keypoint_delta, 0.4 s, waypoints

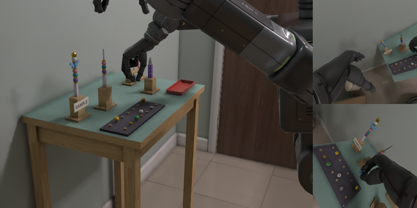R -68 397 1282, 0 100 0, -100 0 -8, 4, tips 15 37 125, 24 55 126, 6 57 126, -10 40 62, -21 40 55. L -82 130 1016, 0 100 0, 97 0 -26, 96, tips 15 12 123, 21 -106 124, 4 -106 125, -13 -107 122, -28 -104 102. Camera 507, 0 36 93, 100 -1 0

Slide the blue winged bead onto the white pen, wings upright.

R450371499493501494504501510t500506498i499497499m501497499r500500500l500500500 L500500500499501499499500499
